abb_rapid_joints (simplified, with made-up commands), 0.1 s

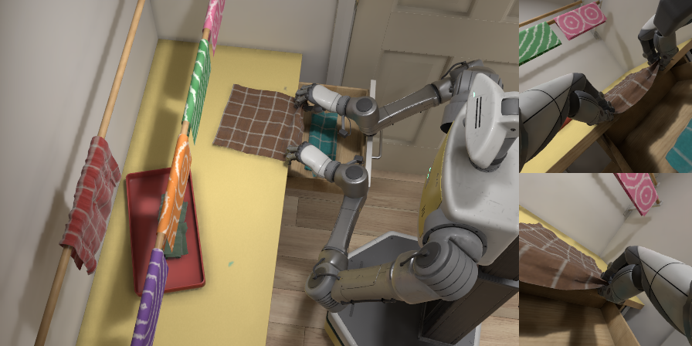R joints -10 47 -32 111 -50 -47 96, 524 -372 773, 59 -14 -79, 77 -19 61, 0, tips 17 43 133, 24 57 135, 7 58 135, -11 60 131. L joints 36 7 -89 91 -43 -75 95, 496 -184 770, 58 -20 -79, -74 25 -62, 0, tips 18 -46 135, 27 -56 136, 6 -59 134, -12 -50 131. Torso joints 701. Base. Camera 344 764 2441, 13 -46 -88, -96 -27 0
T_ROB_R: MoveAbsJ [-10.4,46.8,-32.0,111.2,-50.0,-47.3,95.9], v10, fine, tool0;
T_ROB_R: g_MoveTo 0.0;
T_ROB_R: Set_thumb [17.4,43.3,133.5];
T_ROB_R: Set_index [24.5,57.4,135.2];
T_ROB_R: Set_middle [6.6,58.2,135.2];
T_ROB_R: Set_ring [-11.2,59.6,131.4];
T_ROB_L: MoveAbsJ [35.6,7.3,-89.4,90.5,-42.5,-75.3,94.9], v10, fine, tool0;
T_ROB_L: g_MoveTo 0.0;
T_ROB_L: Set_thumb [17.6,-45.7,135.3];
T_ROB_L: Set_index [26.7,-56.2,136.4];
T_ROB_L: Set_middle [6.2,-58.6,134.5];
T_ROB_L: Set_ring [-11.7,-50.2,130.8];
Set_torso [700.6];
Set_base [0.0,0.0,0.0];

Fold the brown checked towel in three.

T_ROB_R: MoveAbsJ [-10.1,47.5,-32.6,111.8,-49.7,-48.1,96.1], v30, fine, tool0;
T_ROB_R: g_MoveTo 19.0;
T_ROB_R: Set_thumb [15.4,32.6,133.9];
T_ROB_R: Set_index [24.9,68.4,135.2];
T_ROB_R: Set_middle [6.6,68.1,135.2];
T_ROB_R: Set_ring [-11.2,67.1,131.8];
T_ROB_L: MoveAbsJ [35.6,7.3,-89.4,90.6,-42.5,-75.3,94.9], v10, fine, tool0;
T_ROB_L: Set_thumb [18.6,-54.8,132.3];
T_ROB_L: Set_index [23.9,-47.2,133.4];
T_ROB_L: Set_middle [6.2,-57.8,134.1];
T_ROB_L: Set_ring [-11.7,-50.3,130.5];
Set_base [-0.2,0.0,0.0];
